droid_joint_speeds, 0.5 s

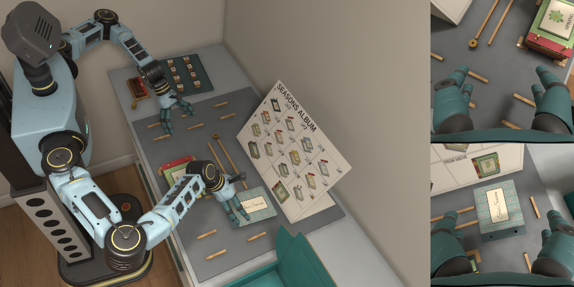R joints 88 71 -100 114 -128 61 -25, 546 -323 109, 56 -10 -82, -18 -98 0, 112, tips 19 -77 124, 19 77 124, -19 78 124, -19 -77 124. L joints 77 55 -91 124 -114 52 -73, 445 63 100, 31 -47 -83, -84 -54 -1, 109, tips 19 63 131, 19 -63 131, -19 -62 131, -19 63 131. Torso joints 673. Base. Camera 265 -824 1132, 21 57 -79, 95 -30 4

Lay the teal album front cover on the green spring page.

[0.00, 0.00, 0.00, 0.01, 0.00, 0.00, 0.00, 0.00, 0.000, 0.000, 0.000, 0.000, 0.000, 0.000, 0.000, 0.000, 0.000, 0.000, 0.000, 0.000, 0.00, 0.00, 0.00, 0.01, 0.00, 0.00, 0.00, 0.03, 0.000, 0.000, 0.000, 0.000, 0.000, 0.000, 0.000, 0.000, 0.000, 0.000, 0.000, 0.000, 0.000, 0.026, -0.013, 0.270]
